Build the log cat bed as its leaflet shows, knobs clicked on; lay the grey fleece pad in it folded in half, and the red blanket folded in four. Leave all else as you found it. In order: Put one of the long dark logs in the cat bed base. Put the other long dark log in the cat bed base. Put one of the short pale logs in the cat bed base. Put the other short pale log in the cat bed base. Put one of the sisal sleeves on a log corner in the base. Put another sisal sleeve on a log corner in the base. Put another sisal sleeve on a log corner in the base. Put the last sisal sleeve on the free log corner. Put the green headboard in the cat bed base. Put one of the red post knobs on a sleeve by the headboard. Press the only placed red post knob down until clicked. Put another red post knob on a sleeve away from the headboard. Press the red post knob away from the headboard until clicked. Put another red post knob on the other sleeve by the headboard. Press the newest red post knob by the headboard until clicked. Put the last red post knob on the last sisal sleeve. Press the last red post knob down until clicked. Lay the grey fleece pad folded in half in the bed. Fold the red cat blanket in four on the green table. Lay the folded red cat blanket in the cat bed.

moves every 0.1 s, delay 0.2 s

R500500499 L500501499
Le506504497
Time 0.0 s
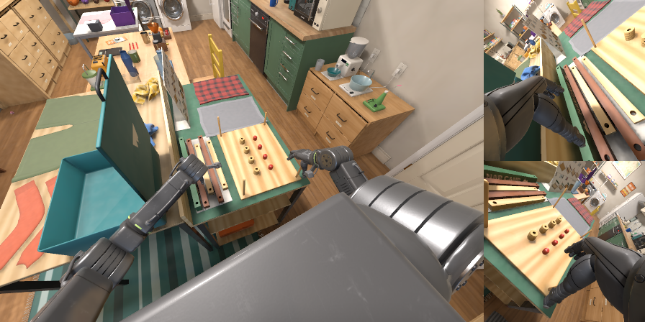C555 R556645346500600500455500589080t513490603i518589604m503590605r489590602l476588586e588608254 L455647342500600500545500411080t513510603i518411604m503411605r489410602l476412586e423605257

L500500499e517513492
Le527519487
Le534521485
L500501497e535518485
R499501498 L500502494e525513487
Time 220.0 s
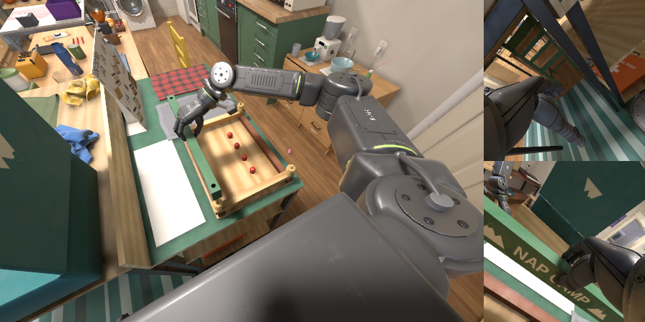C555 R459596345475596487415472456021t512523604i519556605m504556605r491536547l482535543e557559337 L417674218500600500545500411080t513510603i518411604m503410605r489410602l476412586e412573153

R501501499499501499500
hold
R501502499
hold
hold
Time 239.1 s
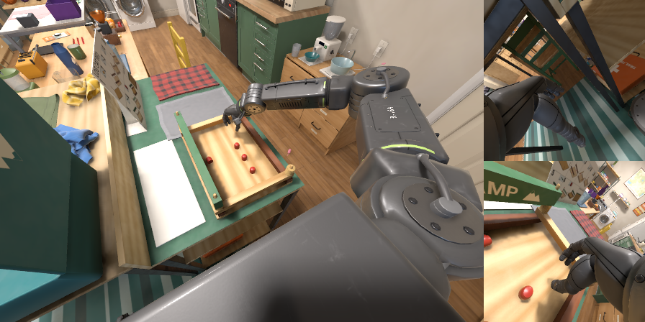C555 R491621380498600502428497569037t512514605i520564606m505564606r492534555l482533550e573554333 L417674218500600500545500411080t513510603i518411604m503410605r489410602l476412586e412573153

R508511485
R507513487
R505514490
R504515492
R502516495
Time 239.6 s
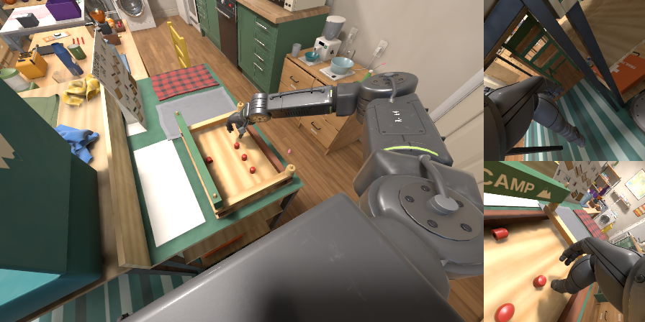C555 R494625374498600503428497569037t513514605i520564606m505564606r492534555l482533550e577556331 L417674218500600500545500411080t513510603i518411604m503410605r489410602l476412586e412573153

R502517497
R501517499
R500516499
R500514499
R500511499e498500501
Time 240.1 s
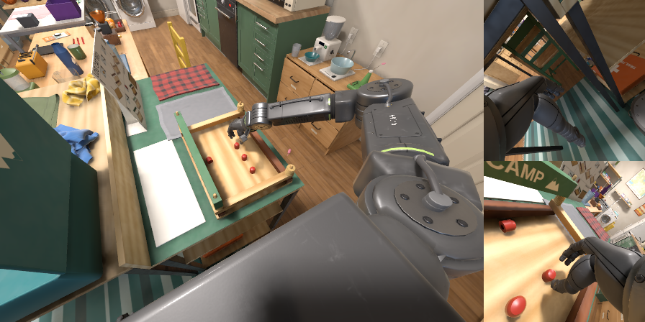C555 R495631372498600502427497569037t513514605i520564606m505564606r492534555l482533550e577559331 L417674218500600500545500411080t513510603i518411604m503410605r489410602l476412586e412573153

Re499497501
hold
hold
hold
R501502500
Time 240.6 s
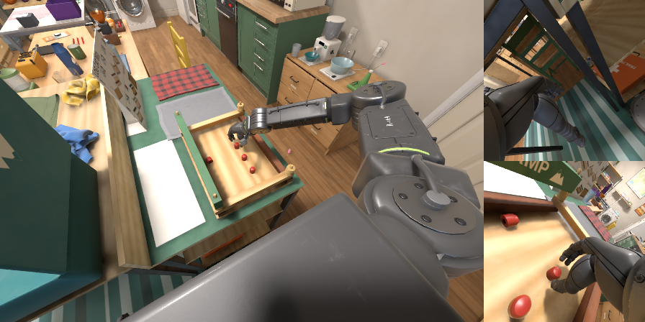C555 R495635372498600502427497569037t513514605i520564606m505564606r492534555l482533550e576560331 L417674218500600500545500411080t513510603i518411604m503410605r489410602l476412586e412573153

R501504500
R501506499
R500506499
R500506499
R500506500
R500507500
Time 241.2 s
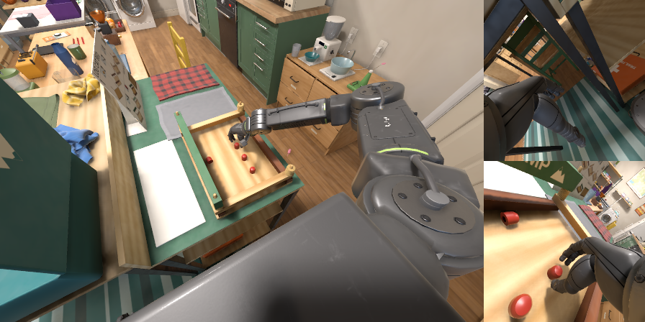C555 R495637372498600502427497569037t513514605i520564606m505564606r492534555l482533550e575561331 L417674218500600500545500411080t513510603i518411604m503410605r489410602l476412586e412573153

R500507499
R500507499
R501506499
R501505500
hold
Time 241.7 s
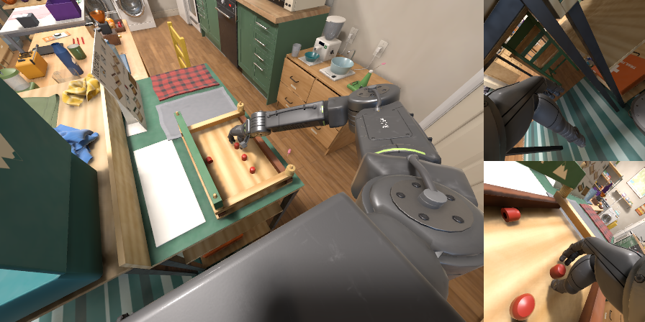C555 R495639373498600502427497569037t513514605i520564606m505564606r492534555l482533550e575562331 L417674218500600500545500411080t513510603i518411604m503410605r489410602l476412586e412573153

R500502499
hold
hold
hold
hold
Rt500503500i500497500m501497500
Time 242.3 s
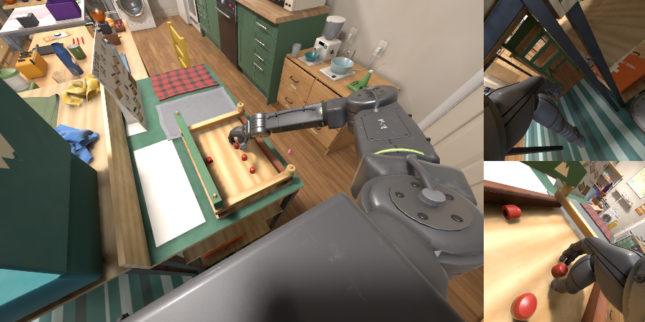C555 R495641373498600502427497569037t513514605i520564606m505564606r492534555l482533550e574563331 L417674218500600500545500411080t513510603i518411604m503410605r489410602l476412586e412573153

Rt500505500i500494500m501494500
Rt500505500
Rt500505500i500494500m500494500
Rt500504500i500494500m500494500
Rt500504500i500494500m500494500
Rt500505500i500494500m500494500
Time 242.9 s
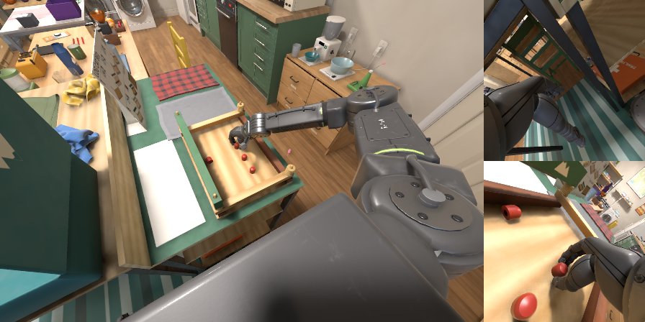C555 R495641373498600502427497569024t513520605i520557606m506557606r492534555l482533550e574563331 L417674218500600500545500411080t513510603i518411604m503410605r489410602l476412586e412573153

Rt500500499i500498500m500494500
Ri500499499
Rt501507498i500495498m500497498
Rt501514497i499493498m499497497r500500498l501501498
hold
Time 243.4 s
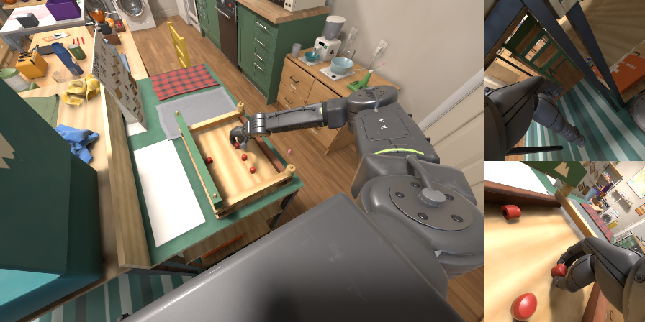C555 R495641373498600502427497569018t513520604i520552606m506550606r492534555l482533550e574563331 L417674218500600500545500411080t513510603i518411604m503410605r489410602l476412586e412573153

Rr500500497
Rt501510498i499492498m500496499l500500498
Rr500500498
hold
Rt502511497m500496498r499500498l500500498
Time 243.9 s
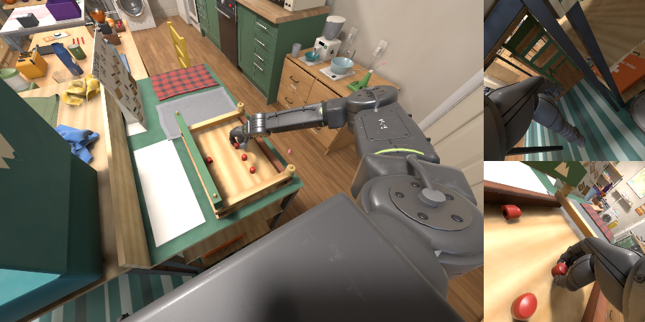C555 R495641373498600502427497569016t512523604i520552606m505551605r492534552l482534547e574563331 L417674218500600500545500411080t513510603i518411604m503410605r489410602l476412586e412573153

Rt502512497r499500498
Rm500496498r500500498
Ri498492497r500501498l500501498
Rt502513497
Rr500501498
Rl500501499
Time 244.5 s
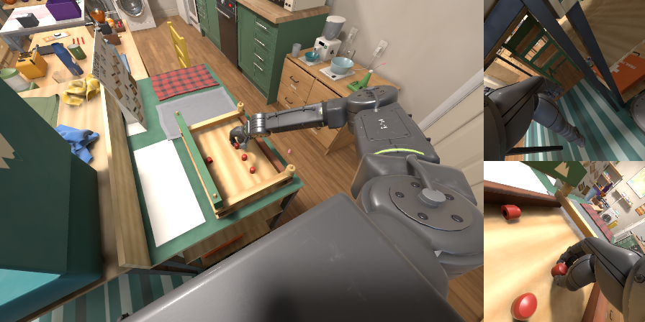C555 R495641373498600502427497569016t512523604i521552606m505550605r492534549l482534544e574563331 L417674218500600500545500411080t513510603i518411604m503410605r489410602l476412586e412573153

Rt503513496i498491497m500495498r500501499
hold
R500501500t503514496
hold
Rt502514496
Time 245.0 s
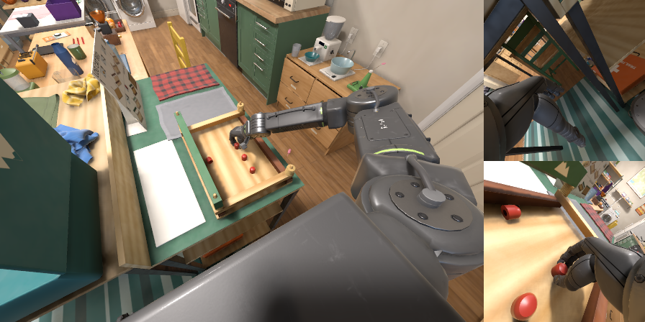C555 R495641373498600502427497569015t513523604i520552606m505550605r492535547l482535543e574563331 L417674218500600500545500411080t513510603i518411604m503410605r489410602l476412586e412573153

hold
hold
R500499499
R500497499
R500495499
R501495499
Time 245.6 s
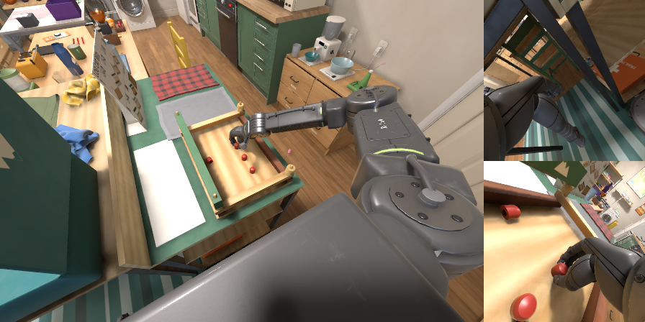C555 R495641373498600502427497569015t513523604i520552606m505550605r492535547l482535543e574563331 L417674218500600500545500411080t513510603i518411604m503410605r489410602l476412586e412573153

R501495499
R501495499
R500495499
R500495499
hold
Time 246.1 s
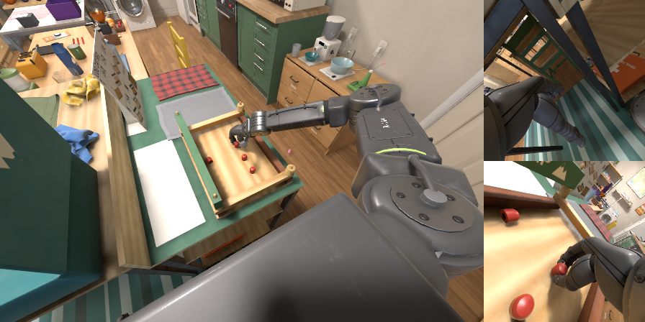C555 R495638373498600502428497569015t513523604i520552606m505550605r492535547l482535543e575562331 L417674218500600500545500411080t513510603i518411604m503410605r489410602l476412586e412573153

hold
hold
hold
R501497500
R501492500t501514497i499490497m500496499
R500484499
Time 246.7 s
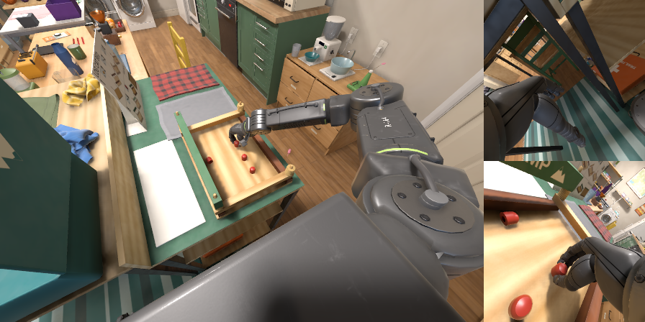C555 R495637373498600502427497569015t513523604i520552606m505550605r492535547l482535543e575561331 L417674218500600500545500411080t513510603i518411604m503410605r489410602l476412586e412573153

R500478499
R500470499
R500462499
R500454499500501500500e510476498
R498447500e509474498
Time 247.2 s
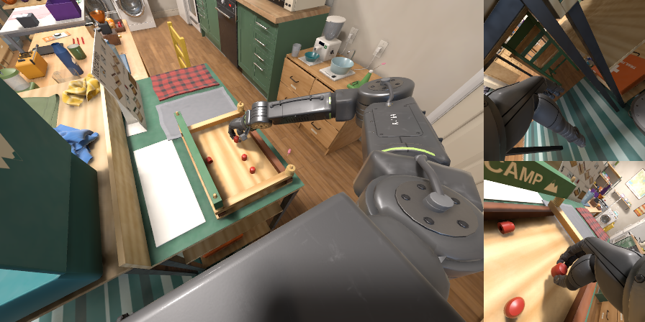C555 R495628373498600502428497569015t512523605i521552606m506551606r492535547l482535543e577558331 L417674218500600500545500411080t513510603i518411604m503410605r489410602l476412586e412573153

R490444502e500474502
R480445504e490477507
R464456508e473482513
R451468512e459486517
R442483515e446490519
